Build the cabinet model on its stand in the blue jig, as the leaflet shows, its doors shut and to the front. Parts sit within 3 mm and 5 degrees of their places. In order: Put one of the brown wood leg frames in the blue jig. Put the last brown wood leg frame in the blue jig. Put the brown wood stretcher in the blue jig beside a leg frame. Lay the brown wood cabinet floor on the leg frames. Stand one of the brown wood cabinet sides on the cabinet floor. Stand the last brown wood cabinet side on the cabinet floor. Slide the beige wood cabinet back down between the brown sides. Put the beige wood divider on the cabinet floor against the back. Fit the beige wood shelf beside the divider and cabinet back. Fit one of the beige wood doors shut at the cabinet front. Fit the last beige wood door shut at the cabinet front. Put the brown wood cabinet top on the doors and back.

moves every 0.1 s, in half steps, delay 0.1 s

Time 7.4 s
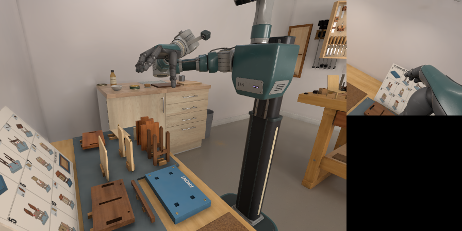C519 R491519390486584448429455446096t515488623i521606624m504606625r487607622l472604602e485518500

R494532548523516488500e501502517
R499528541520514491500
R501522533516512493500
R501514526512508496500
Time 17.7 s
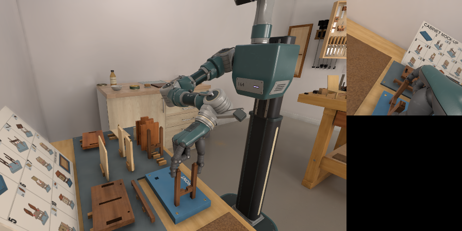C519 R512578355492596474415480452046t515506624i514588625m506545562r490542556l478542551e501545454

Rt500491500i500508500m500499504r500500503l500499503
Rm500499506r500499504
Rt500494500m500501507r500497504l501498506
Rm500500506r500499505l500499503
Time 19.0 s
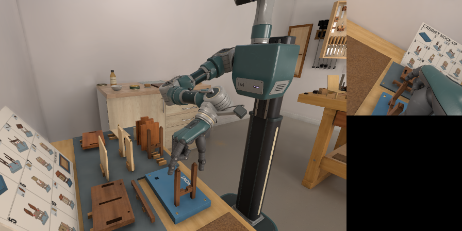C519 R512574355492596474415480452061t515495624i515598625m506543574r490540566l479540559e500542454

R480420537501500510500e473460521
R468434560501500514500e467466543
R462452578501502517500e466474561
R460466586504502516500e467478574
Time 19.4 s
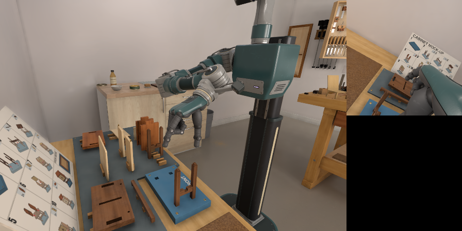C519 R507558363485595474416474452061t515495624i515599625m506543574r490540566l478539559e494534458

R461478588504502516500e472482581
R461490591505502515500e478488587
R463498592507500511500e484492593
R466506591510500506500e489488592
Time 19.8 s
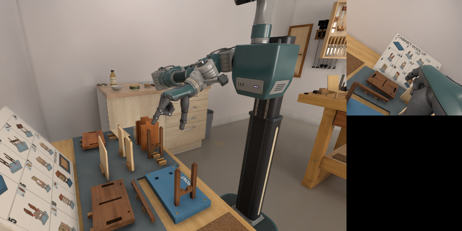C519 R497552383473594477419465452061t515495624i515599625m506543574r490540566l478539559e488530476

R466514591513502506500e493490596
R467520590512502503500e502492597
R471528587513502501500e507490597
R474534582512500500500
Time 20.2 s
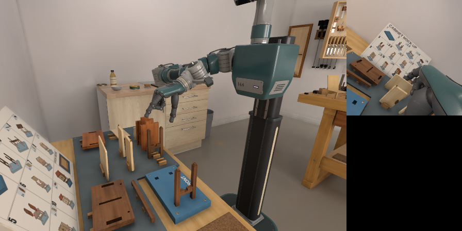C519 R489555403469594484420466450061t515495624i515599625m506543574r490540566l478539559e486528497

R481538563510500499500
R489536538
R497526517
R501512505502500501500
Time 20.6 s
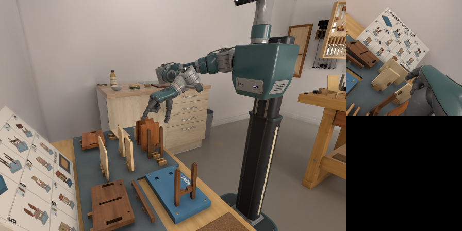C519 R484563418470595491420469448061t515495624i515599625m506543574r490540566l478539559e489528513

hold
hold
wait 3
R501496498
hold
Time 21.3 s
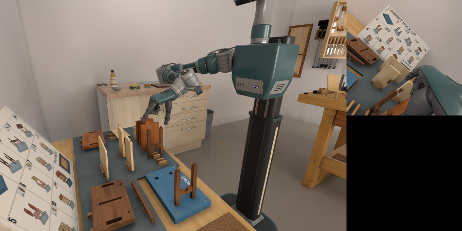C519 R484565418469595491420470448061t515495624i515599625m506543574r490540566l478539559e490529514

hold
hold
R504518500
R504538500
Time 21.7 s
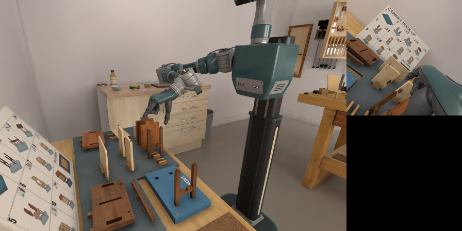C519 R484565418469595491420469448061t515495624i515599625m506543574r490540566l478539559e490529514

R504542500
R504538500
R503534499
R503530499
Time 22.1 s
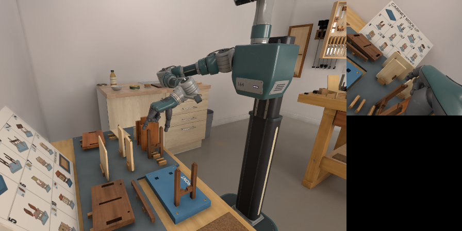C519 R484574419469595491420470448061t515495624i515599625m506543574r490540566l478539559e491533514

R503518499e501500503
R503506499
hold
hold
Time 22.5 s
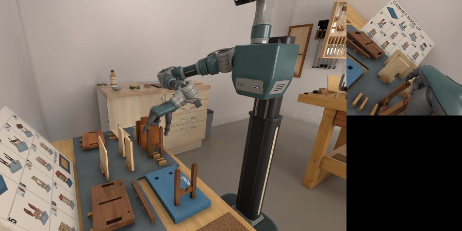C519 R484577419469595491420470448061t515495624i515598625m506543574r490540566l478539559e491534514

hold
Rt500503500i500496500
Rt500505500i500494500
Rt500505500
Rt500505500i500495500
Rt500505500i500494500
Rt500505500i500494500
Rt500505500i500494500
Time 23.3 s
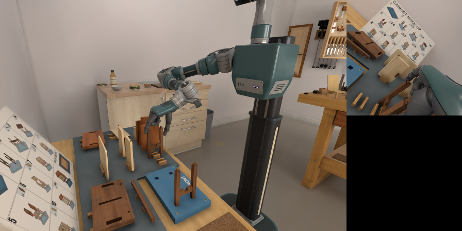C519 R484577419469595491420470448050t516502624i515590625m506543574r490540566l478539559e491534514

hold
Rt500514500i501486500m500500498r500500498l501500498
Rt501524498i502477498m500500497r500500497
R503494499t501528498i502474497m500500497l501501497
R503472499t502530497i502473496m500500497r500500497
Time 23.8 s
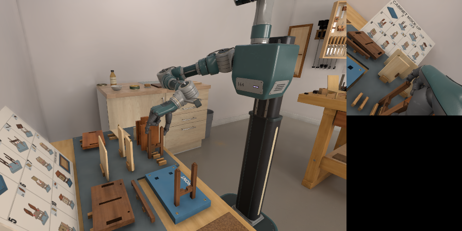C519 R484577419469595491420470448045t515505624i516585625m506544572r490540565l479539558e491534514

R503448495m500500497r500500497l501500498
R509430477m500500497r500500497l500500498
R516426454m500500497r500500497l500500498
R525442428503500499500e477484411
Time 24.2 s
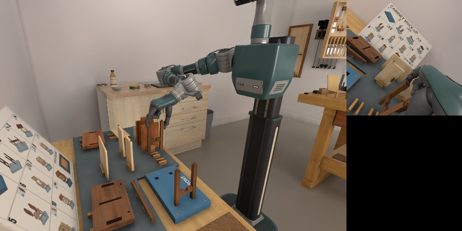C519 R484567417469595491420469448044t515505624i516585625m506544568r490540561l479540555e490531512

R529466413m500500497r500501497l500501498e482494394
R532492405501500498500e493504391
R532514405501500498500e504514397
R528536414m500501498r500501498l500501498e512524414
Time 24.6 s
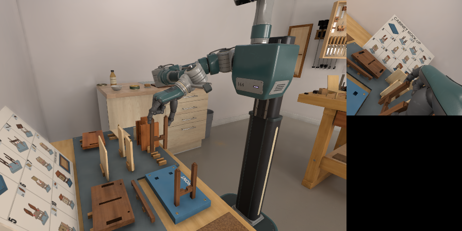C519 R490560399471595493420471448044t515505624i516585625m506544565r490541558l479541553e486530489

R525550431500500500500e517528433
R517550456
R510540480r499501499
R504524493
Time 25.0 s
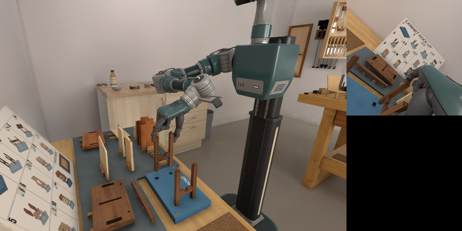C519 R495569384471595493420472447044t515505624i516585625m506545563r490541556l478541551e490535474

R503508499500500500500
R503500499
hold
hold
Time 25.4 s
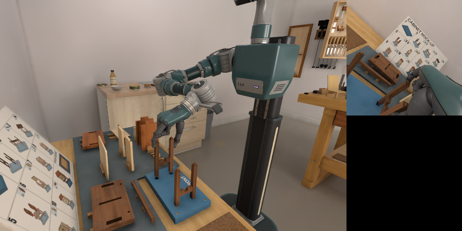C519 R495572383471596493420472447044t515505624i516585625m506545563r490542556l478542551e490537473

R504504500500502500500
R504510500500504500500
R504512500
R503508499
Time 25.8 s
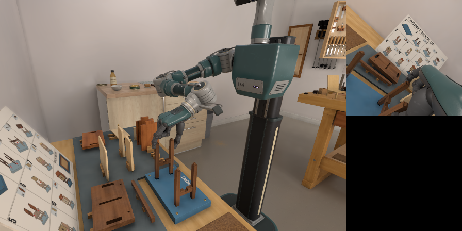C519 R495574383471596494419472449044t515505624i516585625m506545563r490542556l478542551e491538473

R503508499
R503512499t503529496i501473496r500501500
R503516499
R503516499
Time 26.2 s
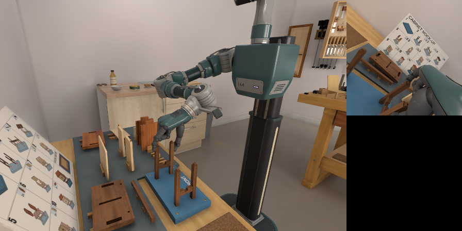C519 R495576383471596494419472449044t515506624i515585625m506545563r490542556l478542551e491539473

R503512499
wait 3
Rt501515500i501486500
Rt500499500i500499500
Ri500501500
Rt500499500i500501500
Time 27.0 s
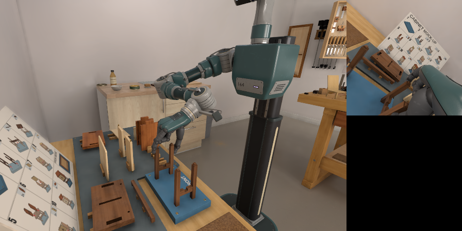C519 R495578383471596494419472449046t515504624i514586625m506545563r490543556l478542551e492540473

Rt500499500i500501500
Rt500498500i500502500
Rt500493500i500509500m500499504r500499502l500499503
Rm500500506r500498506
Rt500496500i501506500m500500506r500499505l501498506
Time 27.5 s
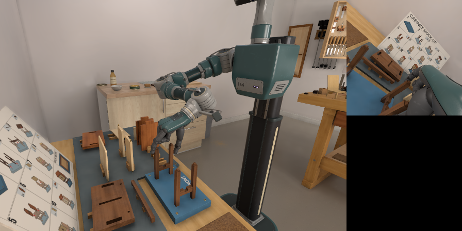C519 R495578383471596494419472449055t515499624i514593625m506544565r490542557l478541552e492540473

Rm500500506
R503484499m500499505r500500502l500500503
R503460499r500500502l500500502e490474497
R503446499m500500502r500500502l500500502
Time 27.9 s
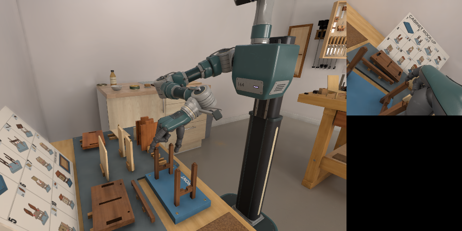C519 R495576383471596494419472449058t515497624i515596625m506543573r490541562l478540557e492540473

R503444499500500500500r500500502
R503458499r500500502
R503480499l501500501
R503494499r500499501
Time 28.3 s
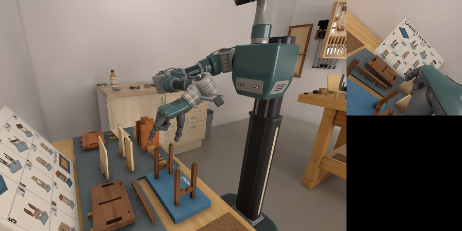C519 R495566383471596493419472449058t515497624i515597625m506544574r490541565l478539559e490534472

Rr500499501
hold
Rm500500501
Rt500498500i502503500m499501512
Rt500495500i505506500m499509532
Rt500492499i507508499m499537547
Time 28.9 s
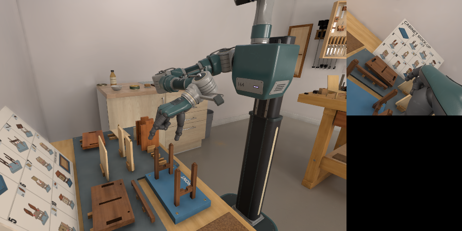C519 R495566383471596494419472449059t515496624i516597625m506543577r490540566l479539560e490534472

Ri506506499m501559537
Ri504503499m501546518
Rm501528502
Rt500499500m500512500
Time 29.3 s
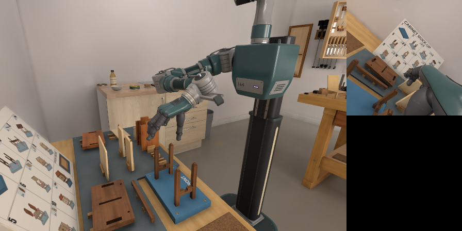C519 R495566383472596494419472449096t515489623i523606624m506595626r490540566l479539560e490534472

Rm500507500
hold
R500490493t500505501i500490501m500492499
R496472484501500498500t500511501i500485501m500488500
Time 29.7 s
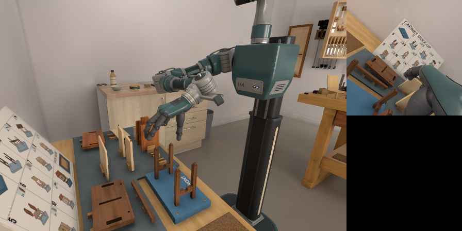C519 R495566383472596494419472449096t515488623i524606624m506606625r490540566l479539560e490534472

R489468461499500497500t500515501i500485501m500488500
R476482432498500496500t500513500i500488500m500488500
R468510418499500495500t500512500i500487500m500488500e514494450
R465534418500500493500t500513500i500488500m500488500e518502450
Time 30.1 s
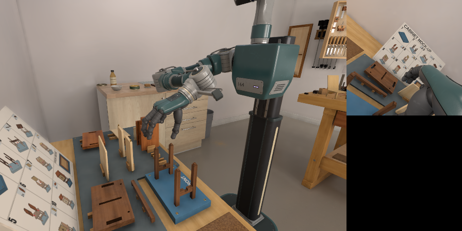C519 R492561375474596493418474449073t515503624i524588625m506592625r490540566l479539560e491531465

R467556427502500489500t500513500i500488500m500488500e522514455
R471574436503500483500t500511500i500488500m500488500e525522459
R474582450505500477500t500510500i500489500m500488500
R479586462507498474500t500509500i500495500m500489500
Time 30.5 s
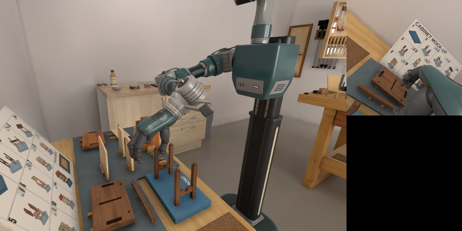C519 R485572358483598495416483449042t515517624i524573625m506577625r490540566l479539560e495533455

R485576475506498478500t500508500i500496500m500495500
R494560487504500486500t500503500m500496500
R499536495501500494500i500499500m501500500
R500516500t501506499i499496499m500495499r500500499l500500499
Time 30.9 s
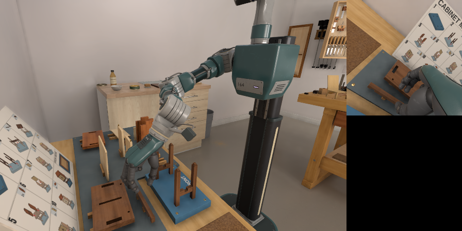C519 R481588352499600500415499448025t515526624i524566625m506567625r490540566l479539560e501539449

Rt500502500i500499500m500499500r500500501l500499500
Rt500506499i500497499m500497499r500500499l500500499
Rt500499500i500502500m500501500r500500501l500500501
R503508499i500502500
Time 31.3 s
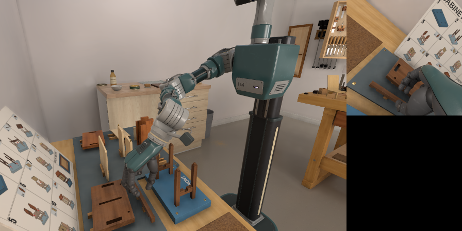C519 R481591352500600500415500447019t515530624i524564625m506564625r490540566l479539559e501540449

R503526499
R501538498502502501500
R500540500
R503528499500500500500e507506497
